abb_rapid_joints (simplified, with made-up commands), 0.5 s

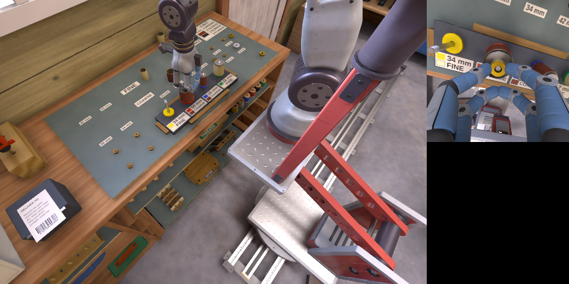R joints -21 14 135 0 31 93, 627 129 934, -1 0 -100, 30 -96 0, 16, tips 19 -15 146, 18 17 146, -18 5 142, -18 -4 142. Torso joints 408. Base. Camera 228 465 1444, 32 -38 -87, -75 -66 1
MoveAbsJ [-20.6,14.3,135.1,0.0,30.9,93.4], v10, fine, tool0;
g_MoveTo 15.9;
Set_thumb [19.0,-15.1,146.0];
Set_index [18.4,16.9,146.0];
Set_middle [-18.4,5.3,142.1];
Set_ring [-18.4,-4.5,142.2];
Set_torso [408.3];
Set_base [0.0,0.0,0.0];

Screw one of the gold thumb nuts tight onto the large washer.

MoveAbsJ [-21.8,14.3,134.9,0.0,30.8,120.4], v20, fine, tool0;
g_MoveTo 1.2;
Set_thumb [18.2,11.7,131.6];
Set_index [17.4,-21.0,124.0];
Set_middle [-18.4,-19.7,126.1];
Set_ring [-18.4,20.5,126.2];
